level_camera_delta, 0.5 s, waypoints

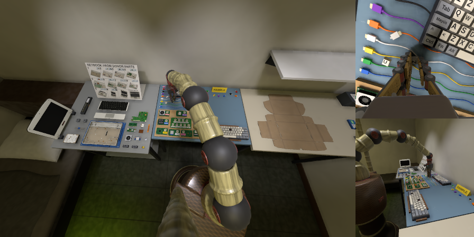R -40 889 636, 0 100 0, 94 0 35, 14. Base. Camera 915, 0 90 44, 100 0 0

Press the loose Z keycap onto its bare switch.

R506458495499516500496 B500500500
